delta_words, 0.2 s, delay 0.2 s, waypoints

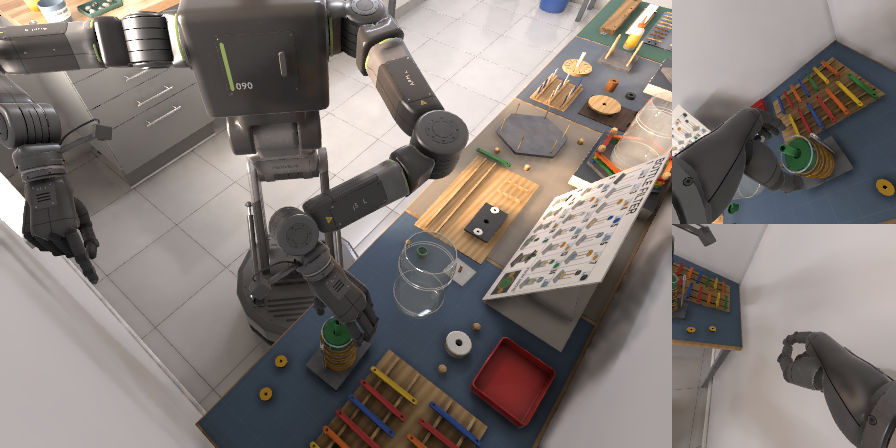R -433 581 388, 5 98 -17, 30 -17 -94, 0, tips 32 78 95, 29 110 122, 6 40 64, -10 37 59, -22 37 54. L -6 725 318, 0 100 0, -78 0 63, 78, tips 15 0 124, 21 -93 125, 4 -93 125, -13 -94 122, -27 -92 108. Base. Camera 893, -1 79 61, 100 2 0

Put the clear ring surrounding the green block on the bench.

R right 0 tipaway 0t500500500i500500500m500500501r500500500l500500501 L down 24 tipaway 0 open 1t500500500i500500500m500499500r500500500l499497499 B501500500
